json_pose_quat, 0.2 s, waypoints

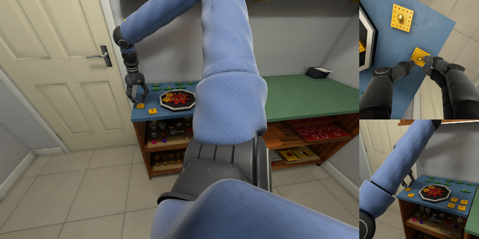R 651 -633 832, 1 1 -100, 58 82 1, 18, tips 0 -21 176, 15 19 178, -15 20 178. Base. Head -64 39. Camera 92 -84 1271, 34 -69 -63, -90 -44 0
{"arm": {"position": [0.651, -0.633, 0.832], "rotation": [0.002, 0.302, 0.953, 0.005], "gripper": 0.018, "thumb": [0.000, -0.021, 0.176], "index": [0.015, 0.019, 0.178], "middle": [-0.015, 0.020, 0.178]}, "base": [0.000, 0.000, 0.000], "head": [-1.112, 0.680]}

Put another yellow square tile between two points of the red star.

{"arm": {"position": [0.651, -0.633, 0.824], "gripper": 0.016, "thumb": [0.000, -0.019, 0.176], "index": [0.015, 0.017, 0.178], "middle": [-0.015, 0.018, 0.178]}, "base": [0.000, 0.000, -0.001]}
